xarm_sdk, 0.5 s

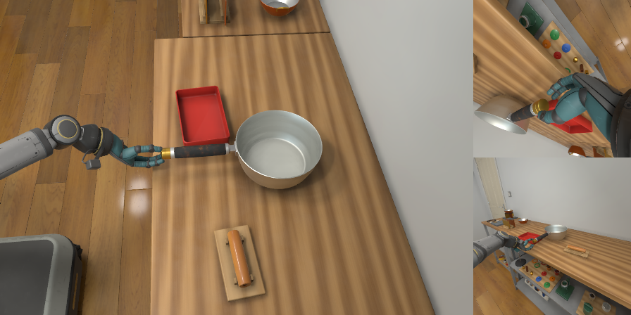R 647 17 69, 100 1 0, 0 17 -99, 36, tips 13 16 104, 19 64 105, 5 64 105. Base. Camera 736 -580 868, 9 58 -81, 99 -11 4
arm.set_servo_cartesian([646.5, 16.5, 69.1, -90.1, 9.9, -89.4])
arm.set_gripper_position(374)
arm.move_thumb(12.8, 15.7, 104.5)
arm.move_index(19.5, 63.8, 105.2)
arm.move_middle(5.3, 63.8, 105.2)
base.move(0.0, 0.0, 0.0)

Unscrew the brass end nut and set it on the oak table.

arm.set_servo_cartesian([664.2, 17.0, 68.6, -90.0, 9.9, -89.4])
arm.set_gripper_position(392)
arm.move_thumb(12.8, 14.7, 104.5)
arm.move_index(19.5, 63.1, 105.2)
arm.move_middle(5.3, 63.1, 105.2)
base.move(-0.1, 0.1, 0.0)
